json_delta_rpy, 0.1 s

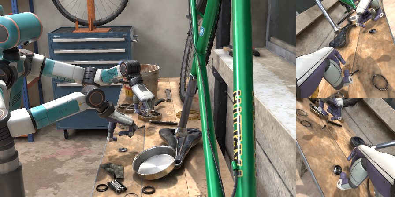R 603 -322 44, 2 1 -100, 90 43 2, 23, tips 16 19 106, 16 77 105, 6 36 86, -9 31 78, -18 32 70. L 669 -90 55, -2 -6 -100, -63 78 -4, 7, tips 17 -29 104, 18 -66 105, 6 -36 86, -9 -31 78, -19 -32 70. Camera 720 -1624 607, -1 96 -29, 100 1 -2

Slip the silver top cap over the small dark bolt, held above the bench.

{"right": {"position": {"x": -0.1, "y": 0.1, "z": -0.9}}, "left": {"position": {"x": 0.5, "y": -0.2, "z": -4.9}, "rotation": {"roll": 1.2, "pitch": -0.4, "yaw": -0.6}}}
